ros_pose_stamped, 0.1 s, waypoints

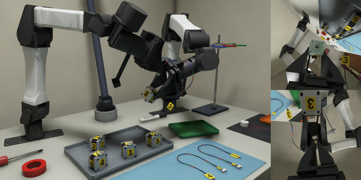R 320 72 254, -10 93 -35, -96 0 29, 8. L 287 72 172, -22 -91 -35, 90 -4 -44, 42. Camera 939 -328 366, -87 44 -23, 45 89 -1
right_pose: {position: {x: 0.3199, y: 0.0719, z: 0.2536}, orientation: {x: -0.517, y: 0.638, z: 0.480, w: 0.309}}
right_gripper: {position: 0.0076}
left_pose: {position: {x: 0.2873, y: 0.0718, z: 0.1719}, orientation: {x: 0.502, y: 0.652, z: -0.519, w: 0.233}}
left_gripper: {position: 0.0416}

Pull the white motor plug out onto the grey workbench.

right_pose: {position: {x: 0.3302, y: 0.0311, z: 0.2584}, orientation: {x: -0.516, y: 0.643, z: 0.478, w: 0.303}}
right_gripper: {position: 0.0000}
left_pose: {position: {x: 0.2892, y: 0.0953, z: 0.1609}, orientation: {x: 0.521, y: 0.667, z: -0.477, w: 0.235}}
left_gripper: {position: 0.0317}
